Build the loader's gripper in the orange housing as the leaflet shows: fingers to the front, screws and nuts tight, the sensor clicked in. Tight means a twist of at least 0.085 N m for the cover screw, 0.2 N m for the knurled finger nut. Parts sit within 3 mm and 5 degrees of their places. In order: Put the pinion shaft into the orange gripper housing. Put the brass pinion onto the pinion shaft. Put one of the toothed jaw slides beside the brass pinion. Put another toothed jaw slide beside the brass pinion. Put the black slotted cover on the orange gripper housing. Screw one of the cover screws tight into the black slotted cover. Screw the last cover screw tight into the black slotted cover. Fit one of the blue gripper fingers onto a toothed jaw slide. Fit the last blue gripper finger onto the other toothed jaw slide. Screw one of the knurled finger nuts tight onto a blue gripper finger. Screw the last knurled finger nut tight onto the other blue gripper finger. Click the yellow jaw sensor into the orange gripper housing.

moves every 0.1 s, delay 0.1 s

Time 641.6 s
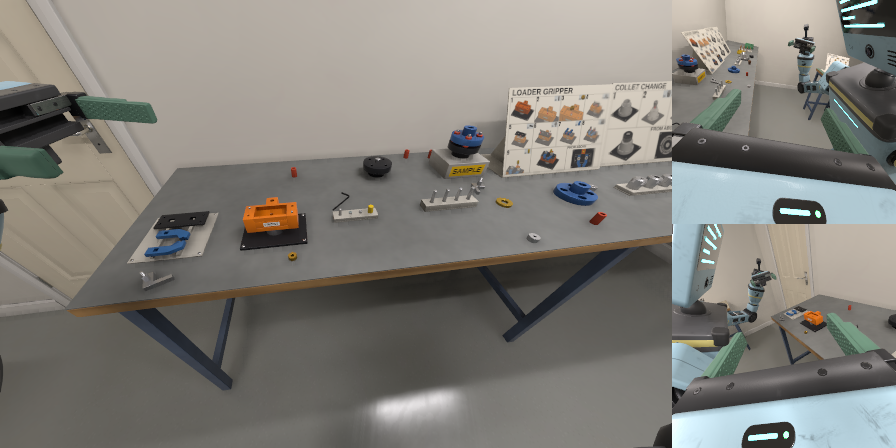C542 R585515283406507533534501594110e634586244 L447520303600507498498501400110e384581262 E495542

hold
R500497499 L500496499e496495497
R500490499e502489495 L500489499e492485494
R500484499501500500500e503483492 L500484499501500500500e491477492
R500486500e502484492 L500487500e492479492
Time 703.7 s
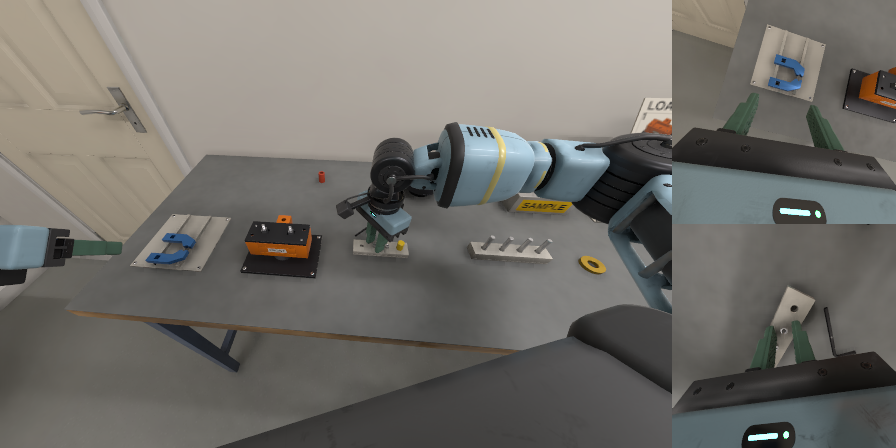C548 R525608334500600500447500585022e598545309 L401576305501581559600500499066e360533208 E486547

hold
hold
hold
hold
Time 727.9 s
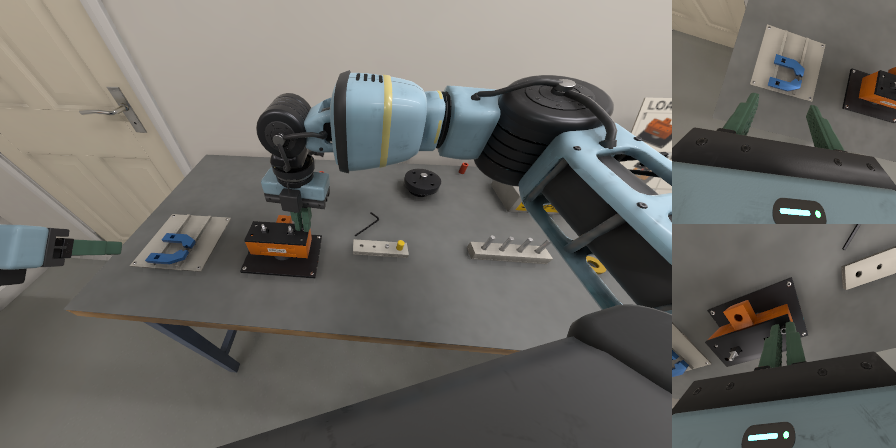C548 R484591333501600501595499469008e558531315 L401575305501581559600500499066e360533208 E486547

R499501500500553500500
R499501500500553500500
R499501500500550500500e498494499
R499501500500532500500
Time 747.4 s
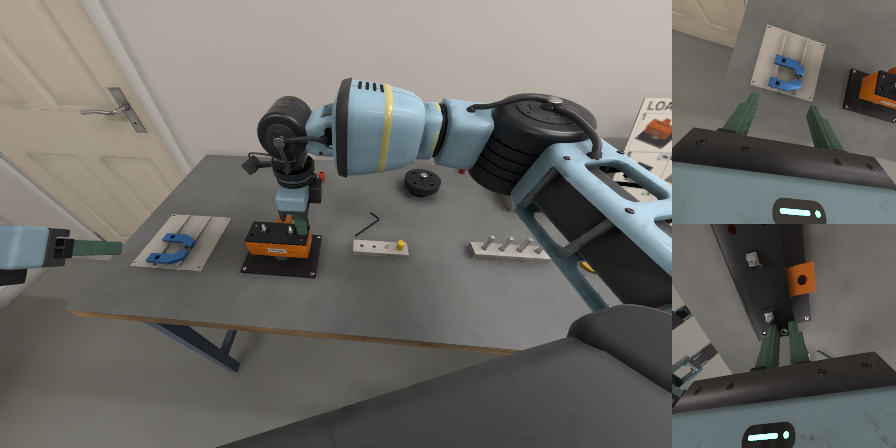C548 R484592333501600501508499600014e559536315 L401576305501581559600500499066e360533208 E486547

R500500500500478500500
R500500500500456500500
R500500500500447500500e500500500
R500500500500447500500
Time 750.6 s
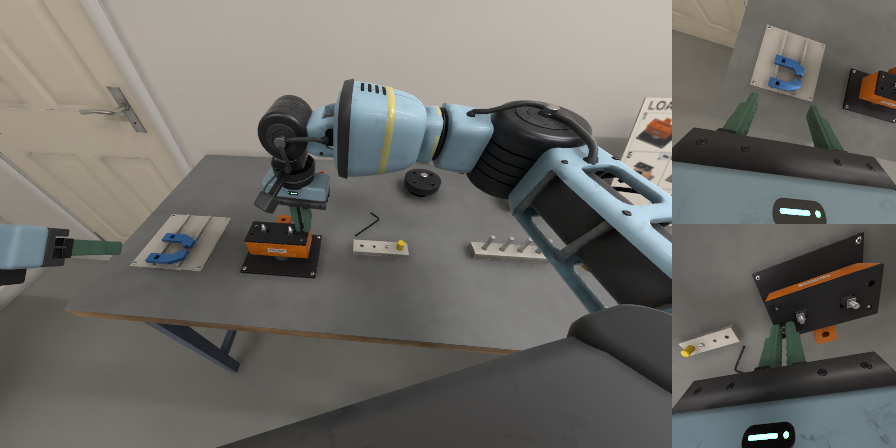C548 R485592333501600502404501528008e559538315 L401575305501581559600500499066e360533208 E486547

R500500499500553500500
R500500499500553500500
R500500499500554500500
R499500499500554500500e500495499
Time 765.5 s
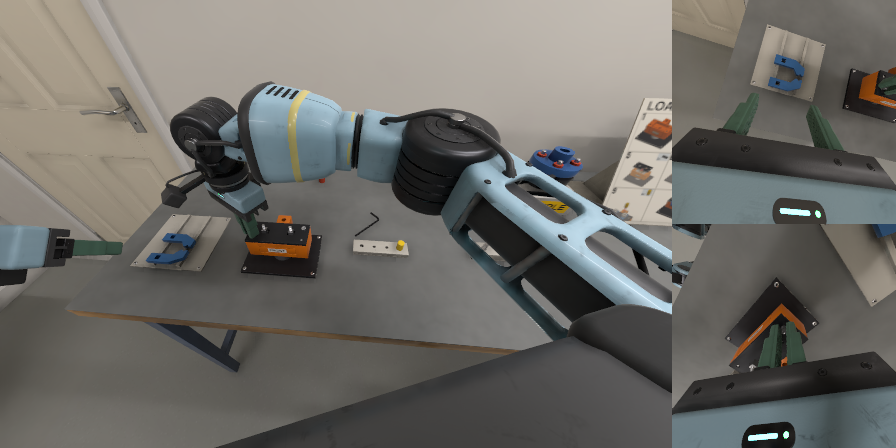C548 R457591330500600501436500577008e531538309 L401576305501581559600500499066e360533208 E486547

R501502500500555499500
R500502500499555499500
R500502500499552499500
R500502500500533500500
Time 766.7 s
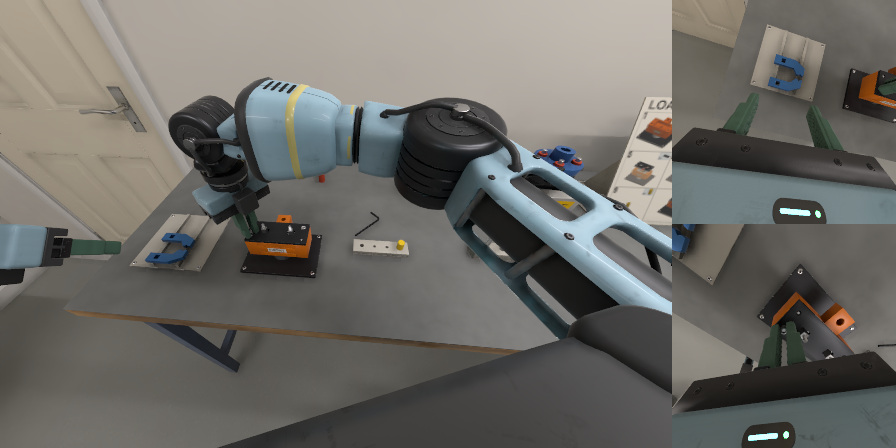C548 R457590329501600501579499561008e531535308 L401575305501581559600500499066e360533208 E486547

R500502500500555500500
R500503500500555500500
R500503500499555499500
R500503500499555499500
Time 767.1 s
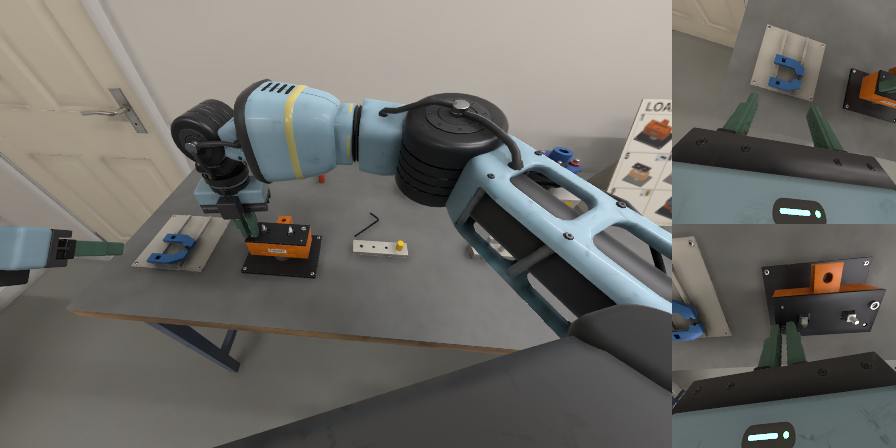C548 R457592330500600502600500495008e531534308 L401576306501581559600500499066e360533208 E486547

R500503500499555499500
R500503501500555499500
R500503501500555499500
R500503501499555499500
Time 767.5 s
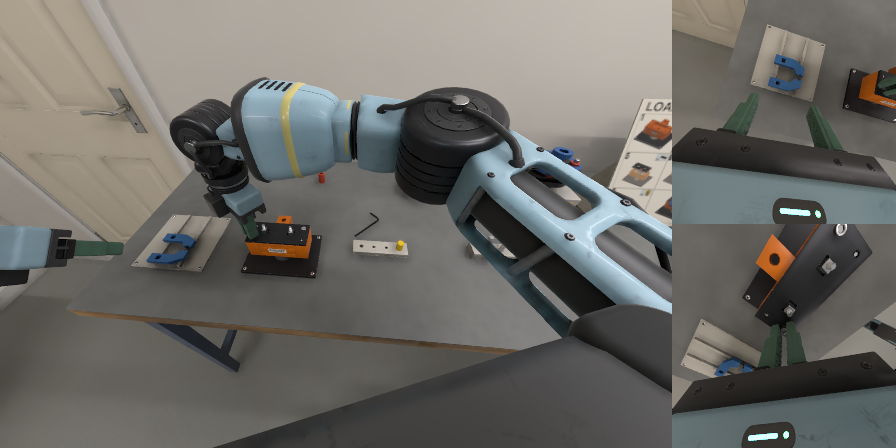C548 R457592330501600501557501418008e530532308 L401576306501581559600500499066e360533208 E486547

R500503501499551500500
R500503501500532500500
R500503500500512500500
hold
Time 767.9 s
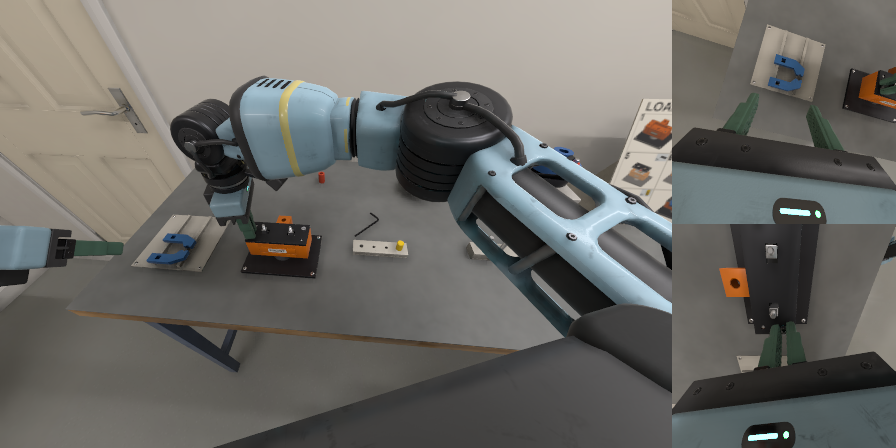C548 R457591330500600501511501401008e530532307 L401576306501581559600500499066e360533208 E486547

hold
R500503501500499500510
R500503501500499499505
hold
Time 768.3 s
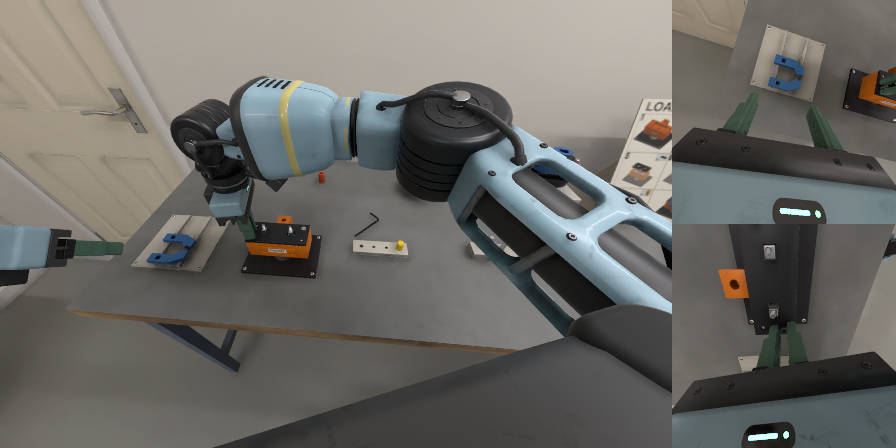C548 R457592330501600501511501401018e530531307 L401576306501581559600500499066e360533208 E486547

R500500500500500500500
R501499499500496501500
R500499500500478501500
R500499500500458500500
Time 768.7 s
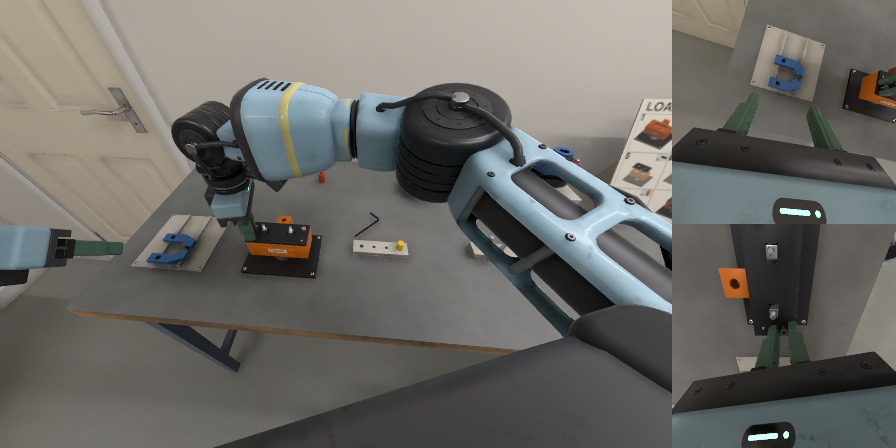C548 R457592330500600501517501402013e530532307 L401576306501581559600500499066e360533208 E486547

R500500500500447500500
R500500500500445501500
R500500500501445501500
R500499500501445500500
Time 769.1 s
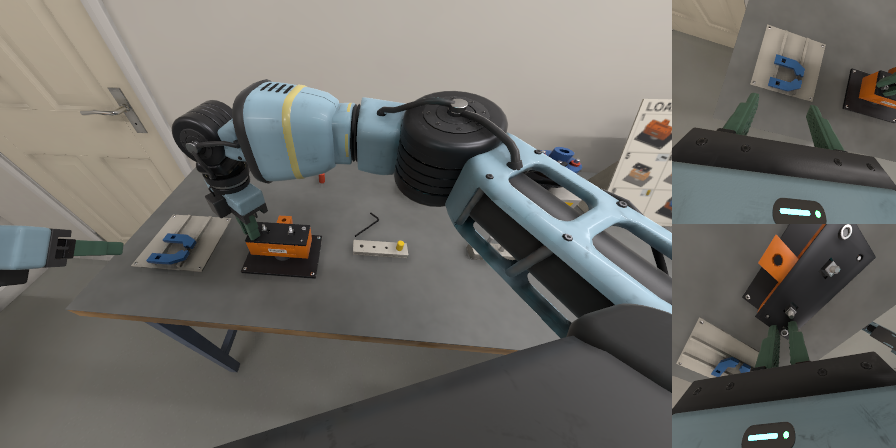C548 R457592330501600501581500441013e530534308 L401576306501581559600500499066e360533208 E486547

R500500500501446500500
R500500500500446500500
R500500500500445501500
R500500500500445501500
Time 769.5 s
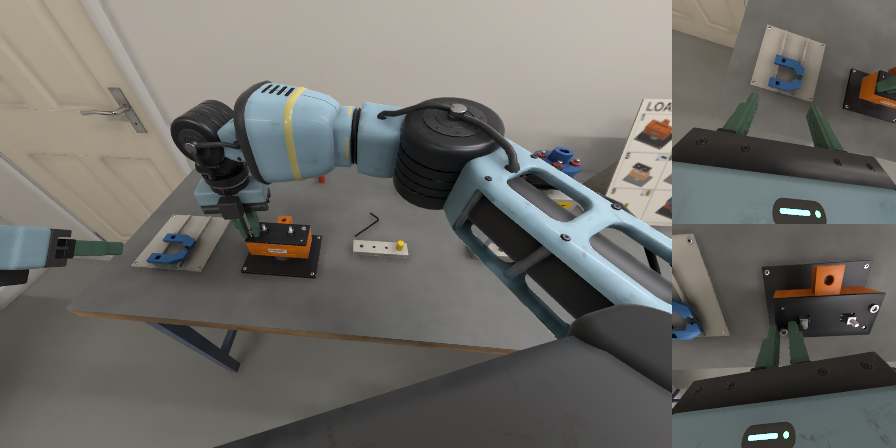C548 R457592330501600501596499527013e531535308 L401576306501581559600500499066e360533208 E486547

R500500500500445500500
R500499500500446500500
R499500500500446501500
R500500500501449501500
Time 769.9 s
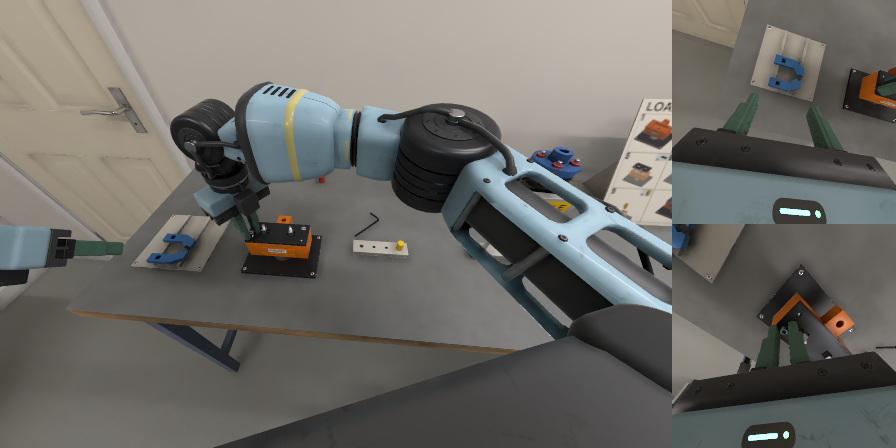C548 R457592330501600501547499588013e531537308 L401576306501581559600500499066e360533208 E486547

R500500500501467500500
R500500500500488500500
hold
hold
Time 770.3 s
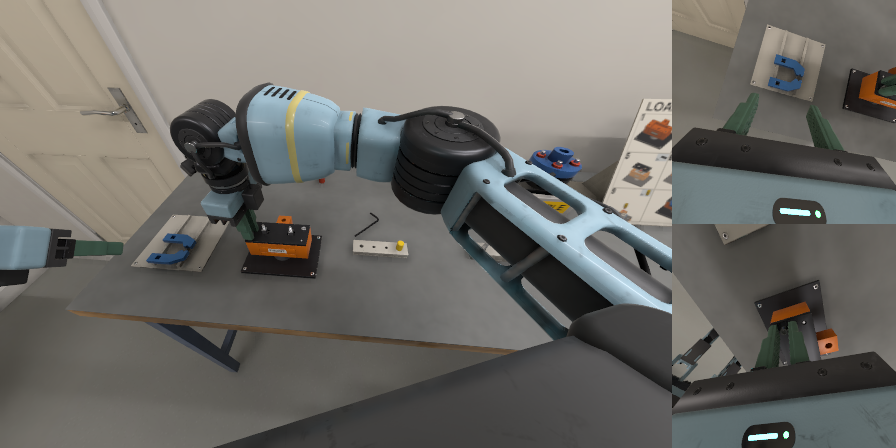C548 R457592330501600501519499598013e531537308 L401576306501581559600500499066e360533208 E486547

R500500500500478500500
R500500500500455500500
R500500500500446500500
R500500500501446501500e501498501
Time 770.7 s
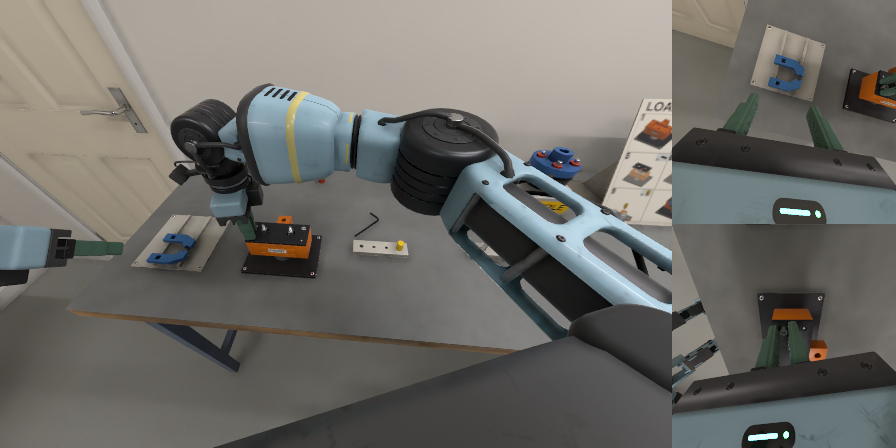C548 R457592330501600501468500595013e530538308 L401576306501581559600500499066e360533208 E486547

R500499500501445501500
R501499500500445500500
R500499500500445500500
R500501500500446500500
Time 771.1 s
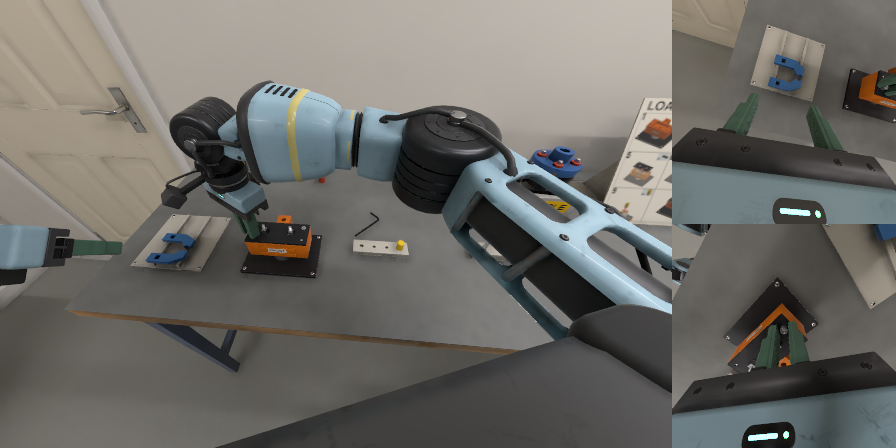C548 R457591329501600501414500551013e531537308 L401576305501581559600500499066e360533208 E486547

R500500500500446500500
R500500500500445500500
R500499500500445501500
R500500500500445501500
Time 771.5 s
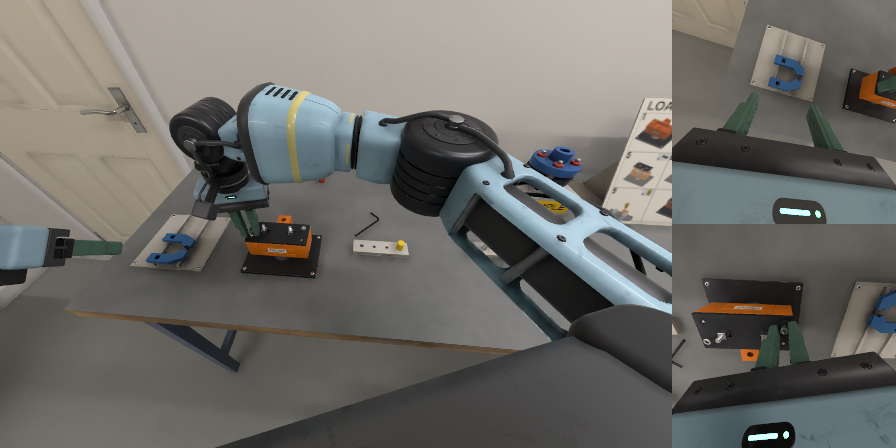C548 R457591329501600501407501464013e531538308 L401576305501581559600500499066e360533208 E486547

R500500500501445500500
R500500500501449500500
R500500500500468500500
R500500500500488500500
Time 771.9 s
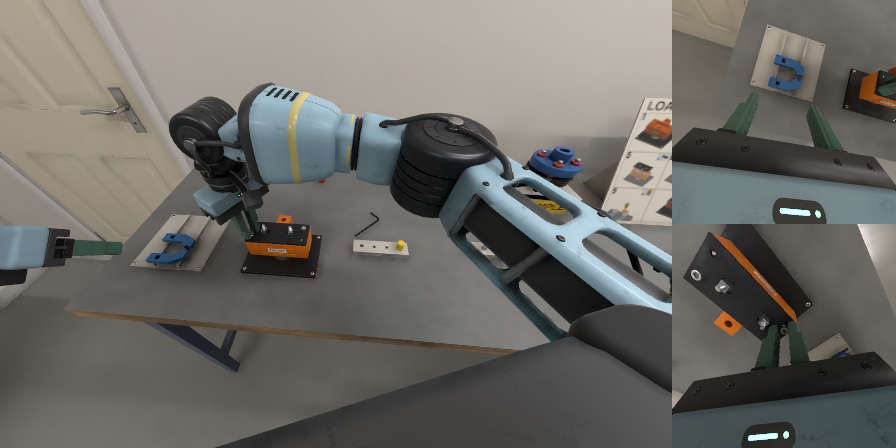C548 R457591330501600501450501413013e531539309 L401576305501581559600500499066e360533208 E486547

hold
hold
R500500500500501500486
hold
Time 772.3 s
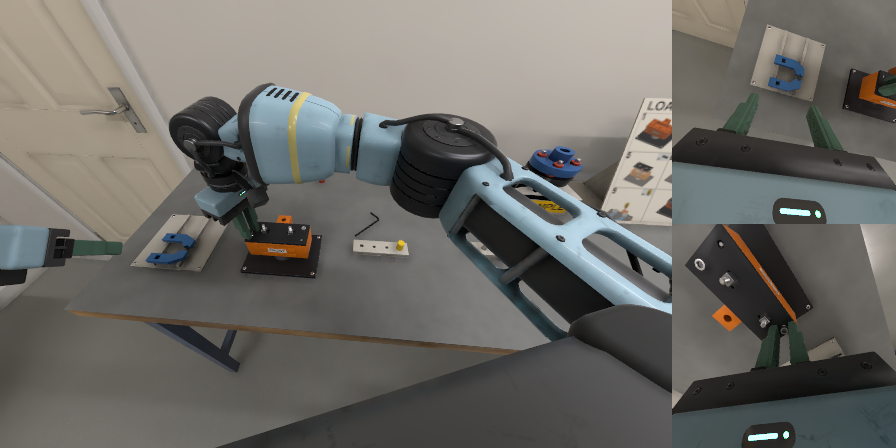C548 R457591329501600501452501413009e531539309 L401576305501581559600500499066e360533208 E486547

hold
hold
R500500500500504500500
R500500500500522500500
R500500500500541500500
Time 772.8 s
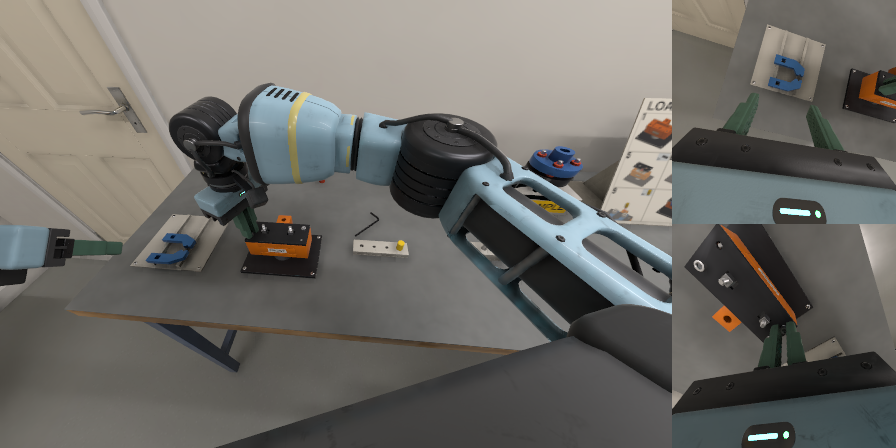C548 R457591329501600501446501416009e531539309 L401576305501581559600500499066e360533208 E486547

R500500500499551500500
R500500500499553500500
R500500500500553499500
R500500500500554499500e500495499
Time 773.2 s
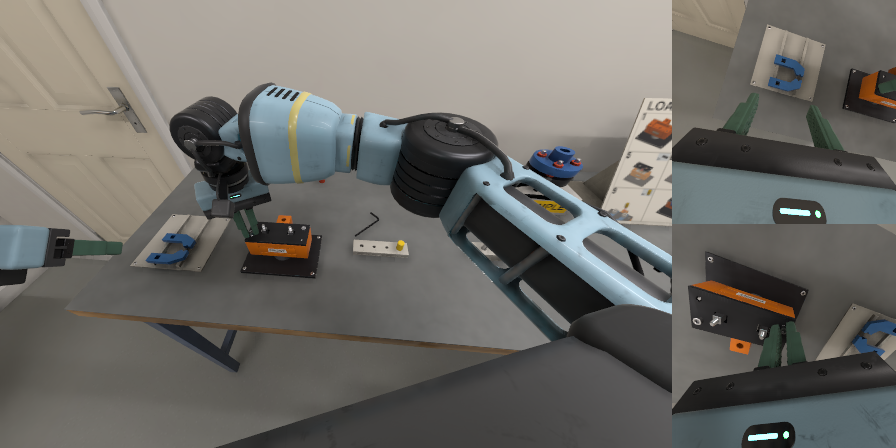C548 R457591329501600501403501474008e531539308 L401576305501581559600500499066e360533208 E486547

R500500500500554500500
R500500500500553500500
R500500500499553500500
R500500500499554500500
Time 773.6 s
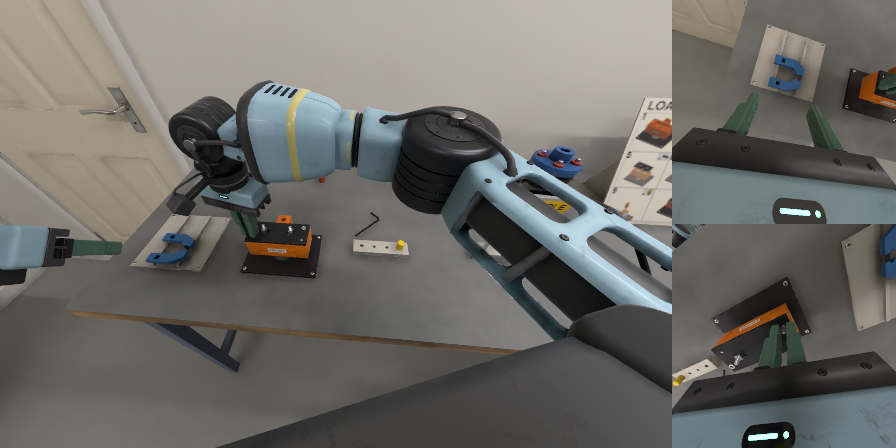C548 R457591329501600501414500551008e531537308 L401575305501581559600500499066e360533208 E486547

R500500500500554500500
R500500500500553499500
R500500500500553499500
R499500500500550500500
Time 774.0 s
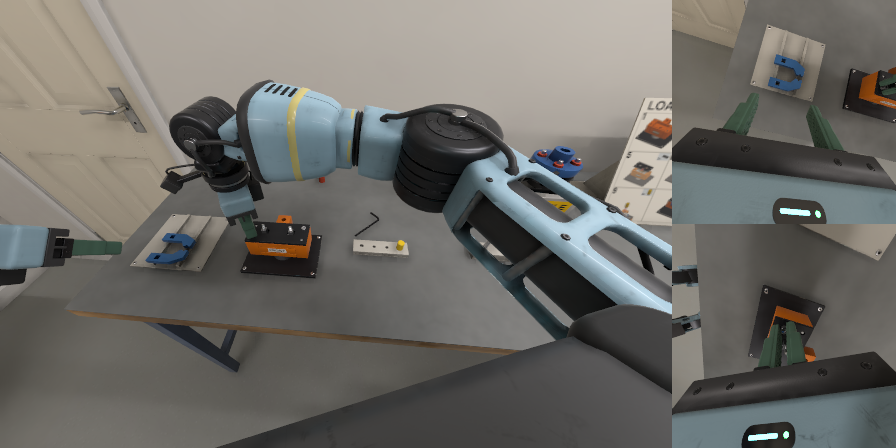C548 R457591329501600501475499597008e531536308 L401575305501581559600500499066e360533208 E486547

R499500500500532500500
hold
hold
hold
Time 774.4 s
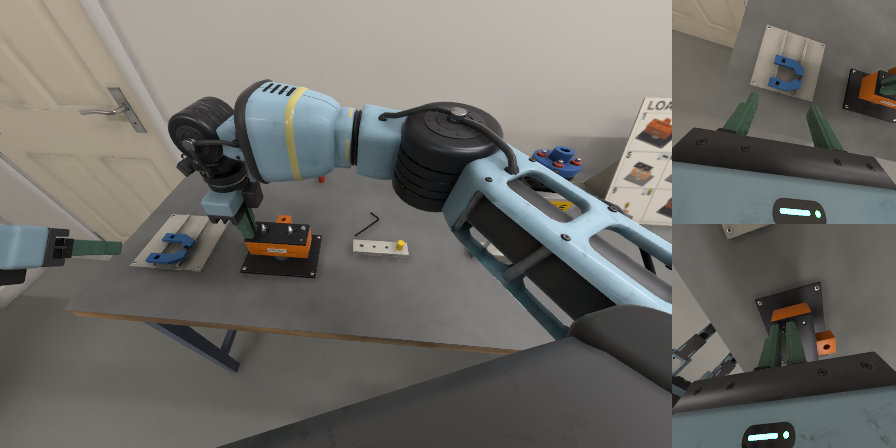C548 R457591329501600501513499599008e530536308 L401575305501581559600500499066e360533208 E486547

R499500501500522500500
R499500501500544500500
R499501501500553500500
R499501501500553500500
